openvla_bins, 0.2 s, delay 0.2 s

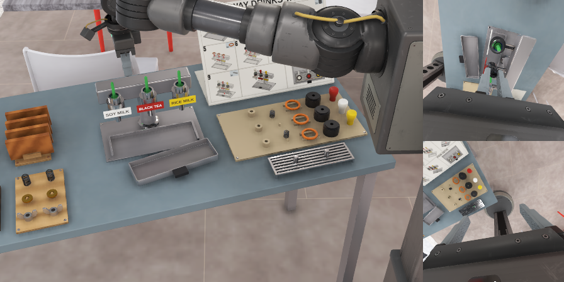R 494 -373 1410, 3 74 67, 100 -2 -2, 110. L -219 -188 1512, 4 74 68, -26 -65 72, 15. Base. Camera 1131, -3 -74 -67

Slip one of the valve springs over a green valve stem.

128 128 128 128 128 128 255 122 131 130 128 128 128 22 128 128 128
